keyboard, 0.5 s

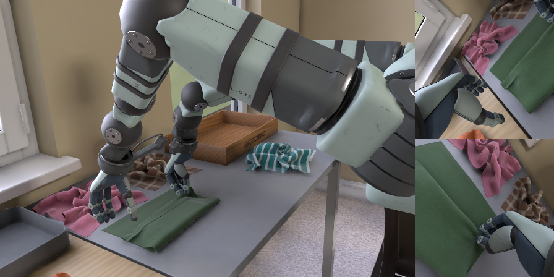R -77 460 909, 36 90 -24, -75 43 51, 0, tips 13 36 102, 19 46 105, 4 44 104, -10 41 102. L -193 397 695, 21 97 -15, 79 -26 -55, 60, tips 13 -3 105, 18 -75 106, 3 -76 105, -11 -76 102. Base. Camera 1223, -1 33 94, 100 4 0

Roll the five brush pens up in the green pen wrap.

R> a5 r1 w3 i1 j2 L> x1
